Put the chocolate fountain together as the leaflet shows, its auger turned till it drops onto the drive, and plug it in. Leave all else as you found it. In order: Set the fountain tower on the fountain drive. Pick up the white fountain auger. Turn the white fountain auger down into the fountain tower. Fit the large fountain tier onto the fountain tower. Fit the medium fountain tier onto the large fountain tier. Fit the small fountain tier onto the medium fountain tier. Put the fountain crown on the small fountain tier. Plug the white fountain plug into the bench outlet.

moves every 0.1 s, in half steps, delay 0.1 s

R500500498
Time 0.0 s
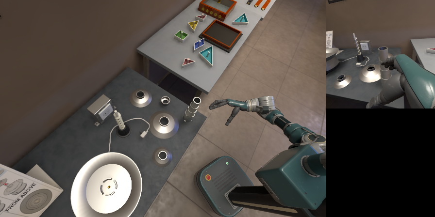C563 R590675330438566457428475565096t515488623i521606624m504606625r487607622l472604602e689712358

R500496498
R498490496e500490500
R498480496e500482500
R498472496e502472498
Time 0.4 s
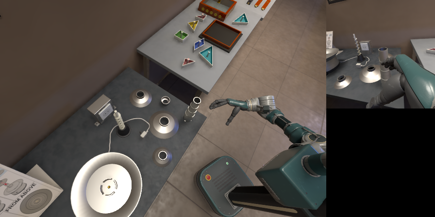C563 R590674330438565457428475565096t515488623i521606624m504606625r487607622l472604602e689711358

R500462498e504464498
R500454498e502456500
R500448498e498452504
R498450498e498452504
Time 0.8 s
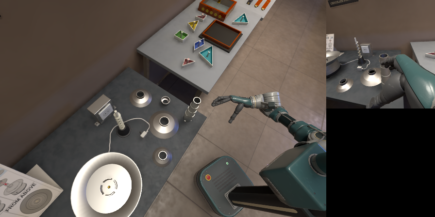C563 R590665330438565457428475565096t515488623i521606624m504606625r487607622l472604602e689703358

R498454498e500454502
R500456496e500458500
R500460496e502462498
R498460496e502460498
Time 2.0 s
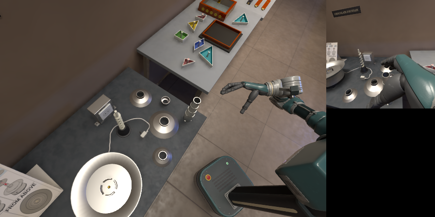C563 R590638330438566457428475565096t515488623i521606624m504606625r487607622l472604602e688675359

R500458498e502460500
R500460498e502460500
R498460496e502460500
R498460496e502460498
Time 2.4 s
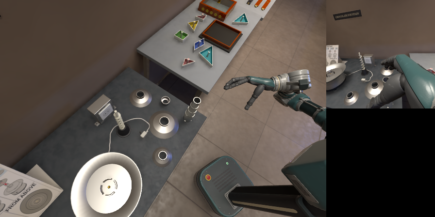C563 R590629330438565457428475565096t515488623i521606624m504606625r487607622l472604602e688667359

R498458496e502460498
R500456496e502458500
R500458498e502458500
R500460498e502460500
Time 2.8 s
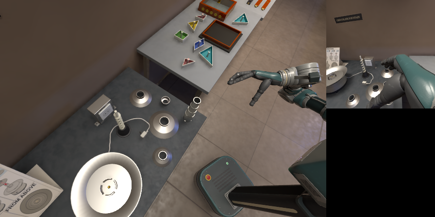C563 R590620330438565457428475565096t515488623i521606624m504606625r487607622l472604602e688658359

R498462496e502462498
R498468496e506466494
R498476496e508474493
R500486496e506486496
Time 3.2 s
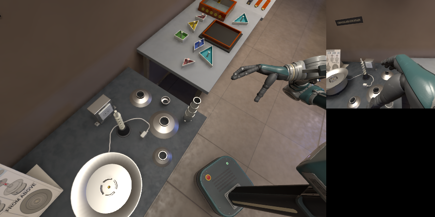C563 R590612330438566457428475565096t515488623i521606624m504606625r487607622l472604602e689650359

hold
hold
hold
hold
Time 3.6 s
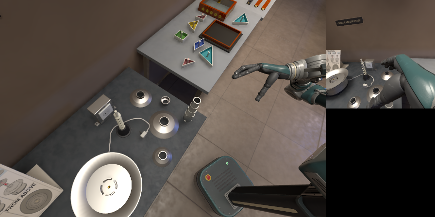C563 R590611330438565457428475565096t515488623i521606624m504606625r487607622l472604602e689648358

hold
Ri501500500r500495501
Rm501500500r500472499l501485506
Ri502500500m502500500r501440477l505454502
Rr502440452l507436478
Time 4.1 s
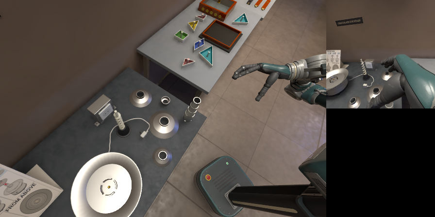C563 R590611330438565457428475565096t515488623i522605624m504606625r487589622l472596606e689648358

Rr504464447l506451454
Rr502491466l504479458
Rl501499476
Rr500501497l501501495
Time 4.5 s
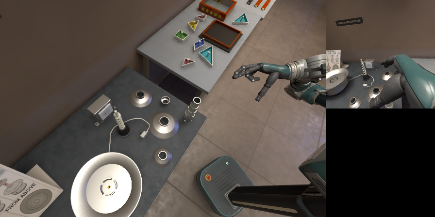C563 R590611330438565457428475565096t515488623i523606624m506606625r490540568l478538563e689648358

Rl501500498
R498498494496498500500r500500499l501500498
R497496488490496501500l500500498e504502498
R495494478480496503500e504502498
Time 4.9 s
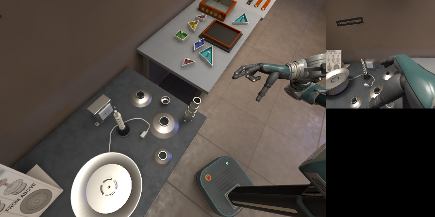C563 R590611330438564455428476565096t515488623i523606624m506606625r490540566l479538561e689648358

R494492470470494504500l500501499e504504496
R492486461460490506500e504506496
R495480458450488505500e506508494
R497474454438486504500e506510494
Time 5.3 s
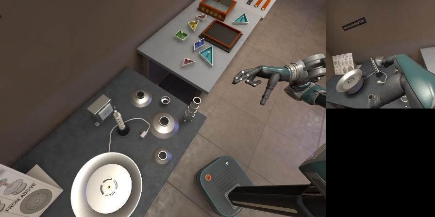C563 R589608323440549437424490565096t515488623i523606624m506606625r490540566l479539559e689649358

R499466454428484504500e506510492
R501456456418484501500e506510492
R504446464408482498500e507512490
R508440474398480494500e509514491
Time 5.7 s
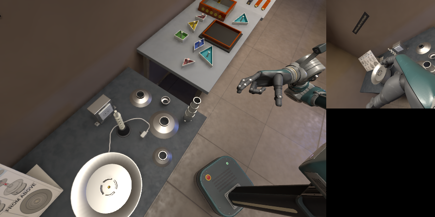C563 R589597312450498414417528548096t515488623i523606624m506606625r490540566l479539559e690651356

R509434491388478489500e509514491
R507432510381476487500e509514489
R504436532375472482500e509516487
R501442554369470478500e509516487
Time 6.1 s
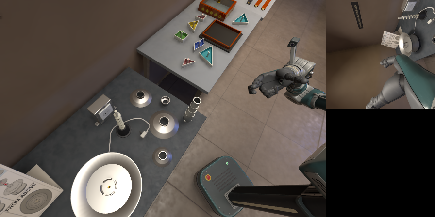C563 R591582314460440431416555502096t515488623i523606624m506606625r490540566l479539559e692653354

R495454574363468476500e507516486
R488472591359464475500e507518484
R482496605355462475500e507518482
R477520615353462475500e507520482
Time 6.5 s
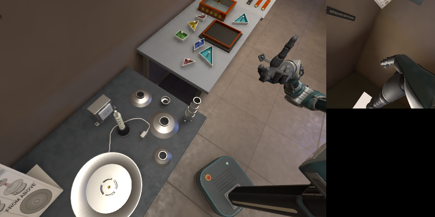C563 R590572334454411502435533432096t515488623i523606624m506606625r490540566l479539559e694656352

R473546615351462479500e507520482
R469570608351462483500
R468594596353464483500
R469610580355468485500e509514485
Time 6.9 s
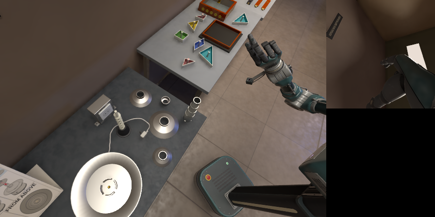C563 R582589364429470564459444428096t515488623i523606624m506606625r490540566l479539559e696660348

R472622562356474489500e509514487
R475630545360480489500
R480634527366484490500
R487630509372490490500e509512487
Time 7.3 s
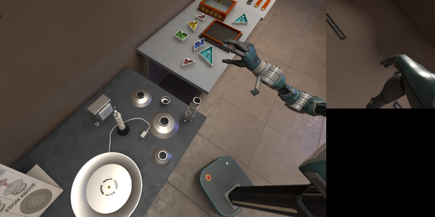C563 R577615374419532550460408494096t515488623i523606624m506606625r490540566l479539559e697662346

R494624494380494491500e511508489
R499614484390498489500e509506491
R502604474401502488500e507506490
R504590468411504487500e504504494
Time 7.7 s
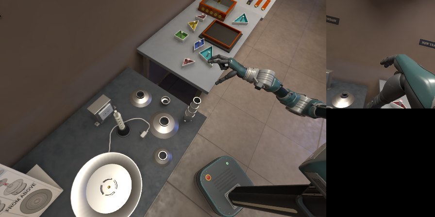C563 R576645370422563498453444568096t515488623i523606624m506606625r490540566l479539559e699665342

R508578466421506485500e504504494
R510566469433506486500e504504496
R510552471443506488500e504502496
R508542472455504489500e504502498
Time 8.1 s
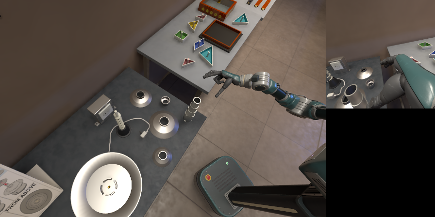C563 R577659364427562470453486587096t515488623i523606624m506606625r490540566l479539559e700666341

R507530476466504492500e502500500
R505520484478502493500
R503510490488500495500
hold
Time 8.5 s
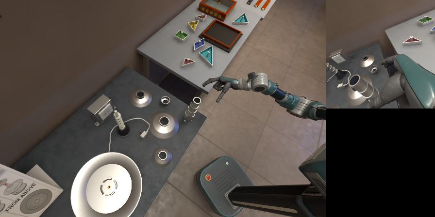C563 R579664359430557458454509589096t515488623i523606624m506606625r490540566l479539559e700667340

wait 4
R498498496
hold
hold
hold
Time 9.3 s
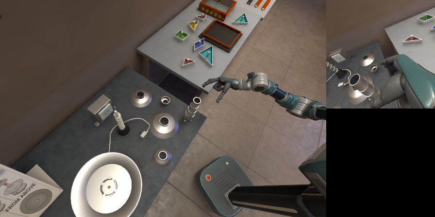C563 R579665359430557458454509588096t515488623i523606624m506606625r490540566l479539559e700667341

R494514494t500504501i501493501m500496500
R491530491t500509501i501487501m500491500
R487544489t500511501i500487501m500488500
R487548487t500509500i500495500m500488500
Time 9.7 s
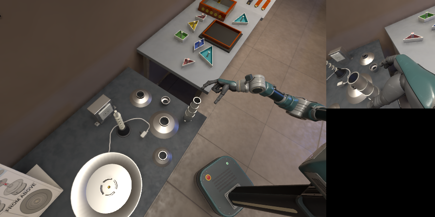C563 R578669358430557458454510588089t515494624i524596626m506600625r490540566l479539559e700668339

R489542489t500505500i500497500m500495500
R493530492i500499500m501500500
R494514496t500509501i500495500m500497500r500500499l500500499
Rt500502500i500499500m500498500r500501500l500500501
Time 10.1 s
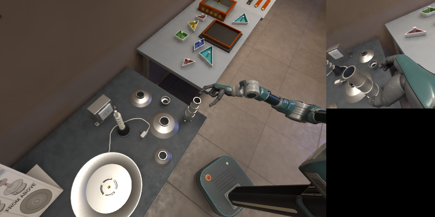C563 R576677357430557458454509588076t515501624i524591626m506593625r490540566l479539559e699671336

Rt500506500i500498500m500497500r500500499l501500500
Rt500498500i500502500r500500501l500500501
R498500496t500498500
R485510487
R471520476
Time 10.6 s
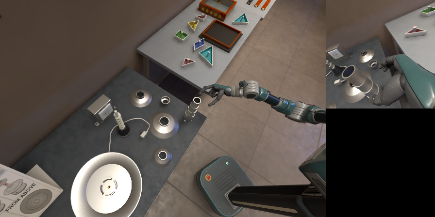C563 R575677357430557458454509588071t515504625i524590626m506590625r490540566l478539560e699671335

R460528469500502500500
R456530467
R460526469
R465518476
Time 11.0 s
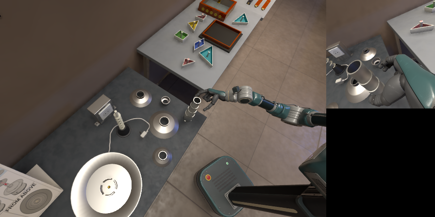C563 R568682351430557458455510589072t515503625i524591626m506590625r490540567l478539560e692674331

R473510480m500501500
R479508485
hold
R496502496
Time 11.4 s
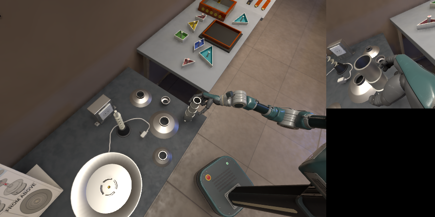C563 R562685347430557458455510589073t515503625i524591626m506591625r490540567l478539560e686676327

hold
hold
Rt501506500i497493500m498493500
Rt503521500i498483500m497486501
Rt503529501i500490502m497490503
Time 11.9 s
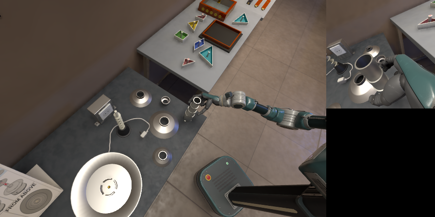C563 R561686347430557458455510589067t515506625i522587626m505588625r490540567l478539560e686676327

Rt503530499i501483499m499484498
Rt503529496i501482497m500482495
Rt503535490i500482497m500482495
Rt501535491
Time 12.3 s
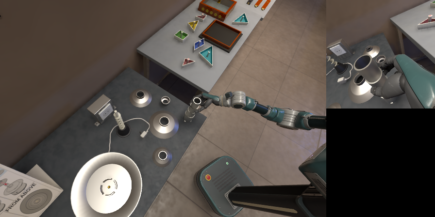C563 R561686347429557458455509589040t518522627i524576626m503578626r490540567l478539560e686676327

Rt499536491m500485497
Rt497536490
R498500498t495536489
Rt495537489
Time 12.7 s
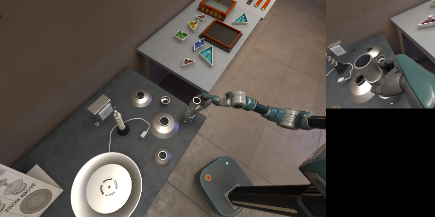C563 R561685347429557458455509589039t518524627i524578627m503580627r490540567l478539560e686676327

hold
R500498498
R500486498
R500470498
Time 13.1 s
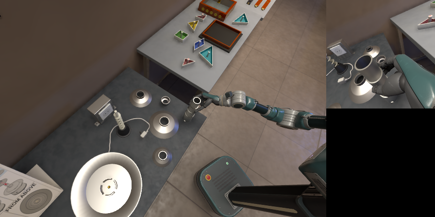C563 R561685347430557458455510589039t515525627i524579627m503581628r490540567l478539560e686676327

R498452498e495488518
R498444496
R500452498
R500466498
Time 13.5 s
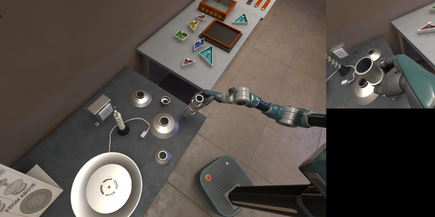C563 R561676347430557458455510589040t511526627i524578627m503582628r490540567l478539560e685674330

R500482498
hold
hold
R498478498
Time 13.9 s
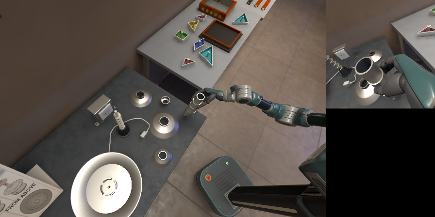C563 R561673347430557458455510589040t511526627i524578627m503582628r490540567l478539560e684673331

R498454498
R498430498
R500416498e478476535
R500404498e480456557
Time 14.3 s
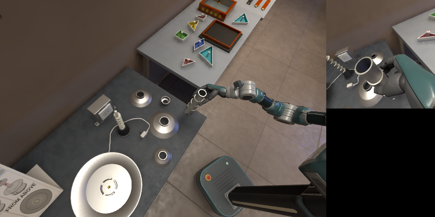C563 R561663347430557458455510589040t510526627i524578627m503583628r490540567l478539560e681672333

R500402498e478450559
R500406498e473456544
R498418496e470466530
R498436496e477472523
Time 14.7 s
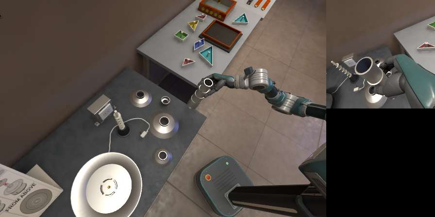C563 R561643347429557458455510589039t510526627i524578627m503583628r490540567l478539560e676663343

R500456498e489474523
R500476500e499482520
Re501492510
hold
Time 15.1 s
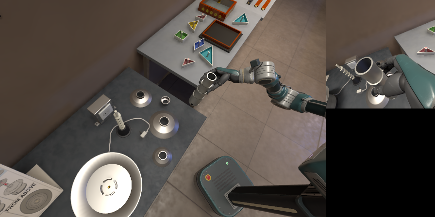C563 R561636347430557458455510589039t510526627i524578627m503583628r490540567l478539560e673657348

hold
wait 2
R500500496
hold
hold
